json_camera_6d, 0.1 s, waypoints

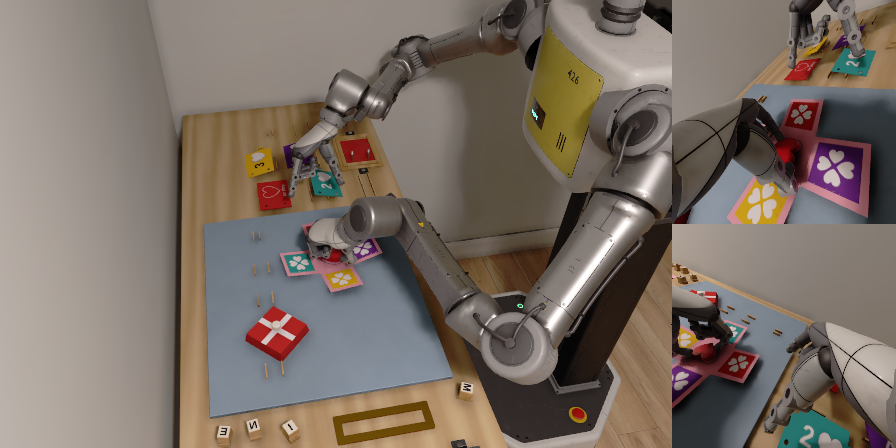R -46 -87 1373, 12 92 37, -95 22 -23, 73, tips 9 -10 133, 17 112 134, 7 47 80, -11 43 71. L -9 69 1287, 6 62 78, 89 32 -32, 22, tips 15 -22 122, 17 -73 124, 7 -48 73, -11 -45 65. Base. Camera 942, 0 -73 -68
{"right": {"position": [-0.046, -0.087, 1.373], "rotation": [0.295, 0.323, -0.899, -0.948, 0.219, -0.232], "gripper": 0.073, "thumb": [0.009, -0.010, 0.133], "index": [0.017, 0.112, 0.134], "middle": [0.007, 0.047, 0.080], "ring": [-0.011, 0.043, 0.071]}, "left": {"position": [-0.009, 0.069, 1.287], "rotation": [0.443, -0.715, 0.540, 0.895, 0.316, -0.316], "gripper": 0.022, "thumb": [0.015, -0.022, 0.122], "index": [0.017, -0.073, 0.124], "middle": [0.007, -0.048, 0.073], "ring": [-0.011, -0.045, 0.065]}, "base": [0.000, 0.000, 0.000]}

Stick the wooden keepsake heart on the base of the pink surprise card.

{"right": {"position": [-0.046, -0.087, 1.373], "rotation": [0.299, 0.326, -0.897, -0.947, 0.218, -0.237], "gripper": 0.073, "thumb": [0.008, -0.010, 0.132], "index": [0.017, 0.112, 0.134], "middle": [0.006, 0.047, 0.080], "ring": [-0.011, 0.043, 0.070]}, "left": {"position": [-0.011, 0.072, 1.291], "rotation": [0.488, -0.699, 0.522, 0.870, 0.346, -0.350], "gripper": 0.019, "thumb": [0.015, -0.023, 0.122], "index": [0.017, -0.072, 0.124], "middle": [0.007, -0.048, 0.073], "ring": [-0.011, -0.045, 0.064]}, "base": [0.000, 0.000, 0.000]}
